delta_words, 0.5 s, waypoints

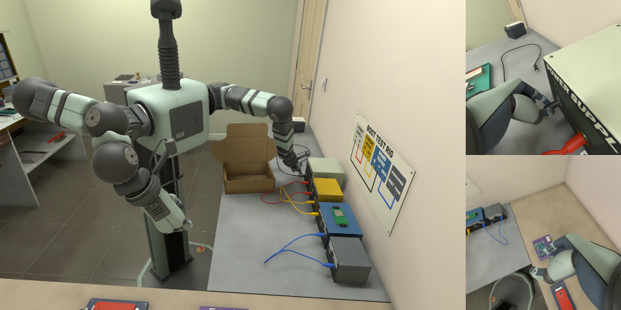R -99 404 457, 17 67 72, 50 57 -65, 13, tips 12 22 104, 12 59 105, 5 36 62, -8 34 56. L 341 739 1122, 50 85 -18, -6 -17 -98, 1, tips 12 -30 104, 13 -49 106, 5 -38 53, -8 -36 48. Base. Camera 788, 1 49 87, 100 -1 0

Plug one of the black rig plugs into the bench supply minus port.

R right 0 tipaway 0 L right 14 down 1 near 7 tipaway 0 close 1t505474487i506527485m500500500r500500499 B500500500
